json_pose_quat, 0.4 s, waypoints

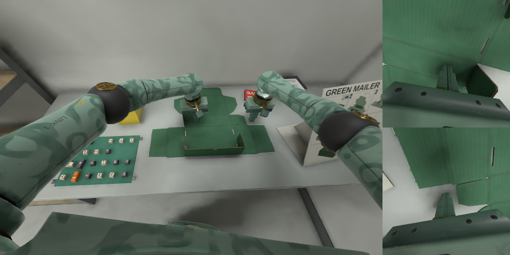R 615 -235 12, -1 -1 -100, -16 99 0, 0. L 582 27 15, 3 -14 -99, -15 98 -14, 0. Base. Head 6 54. Camera 137 8 561, 58 6 -81, 11 -99 0
{"right": {"position": [0.615, -0.235, 0.012], "rotation": [0.003, 0.081, -0.997, 0.002], "gripper": 0.000}, "left": {"position": [0.582, 0.027, 0.015], "rotation": [0.009, -0.075, 0.995, -0.071], "gripper": 0.000}, "base": [0.000, 0.000, 0.000], "head": [0.105, 0.944]}

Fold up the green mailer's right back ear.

{"right": {"position": [0.615, -0.232, 0.009], "rotation": [0.004, 0.081, -0.997, 0.007]}, "left": {"position": [0.581, 0.027, 0.007], "rotation": [0.007, -0.075, 0.995, -0.071], "gripper": 0.005}}
